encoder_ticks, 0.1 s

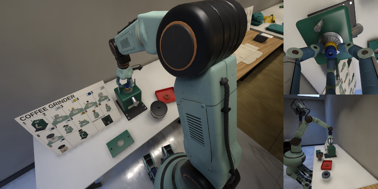R joints -13 19 93 -3 58 -132, 480 106 969, 0 0 -100, -83 56 -1, 30, tips 0 -23 147, 20 12 147, -20 11 146. Torso joints 213. Base. Head -22 53. Camera 44 182 1452, 55 -22 -80, -37 -93 0
1905,2259,3106,2015,2712,546,30,0,-23,147,20,12,147,-20,11,146,213,0,0,2048,1798,2655

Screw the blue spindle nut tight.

1905,2260,3104,2014,2715,222,30,0,-23,147,20,11,147,-20,11,146,213,0,0,2048,1798,2655
